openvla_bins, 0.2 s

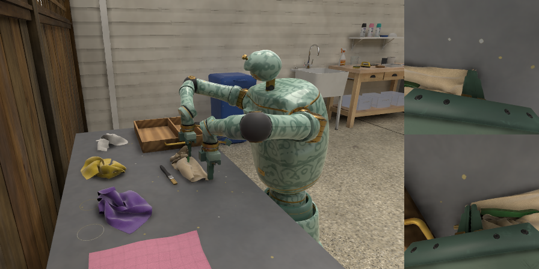R -66 94 1381, 1 94 33, 33 31 -89, 2. L 33 171 1167, 0 94 33, 31 32 -90, 0. Base. Camera 563, 0 -94 -33

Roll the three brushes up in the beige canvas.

128 128 128 128 128 127 7 128 128 128 128 128 128 7 128 128 128
